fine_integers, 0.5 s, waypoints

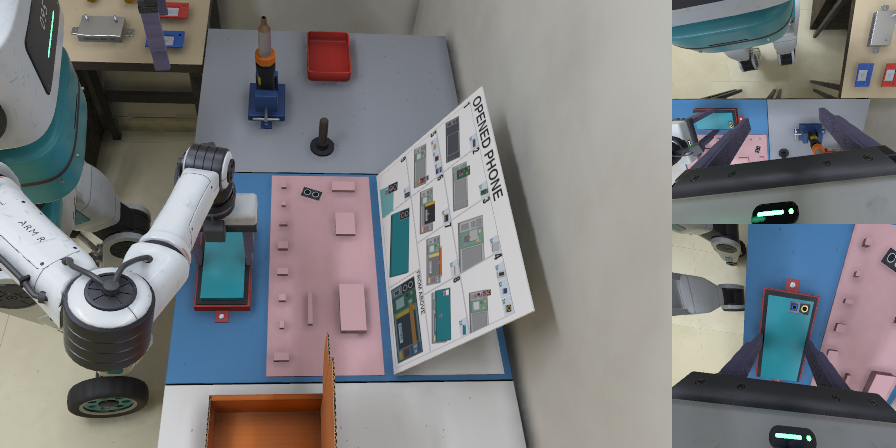R 353 -216 40, 0 0 -100, 99 -13 0, 78. L 292 90 285, 0 0 -100, 0 100 0, 128. Base. Camera 398 -758 981, 15 52 -84, 98 -17 7
35348,-21562,4017,-23628,-20659,35,7828,29170,8965,28467,-27,31413,-27,12800,0,0,0

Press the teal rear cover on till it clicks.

35357,-21549,5058,-23634,-20675,13,7829,29167,8968,28474,-27,31412,-28,12800,-20,1,-1
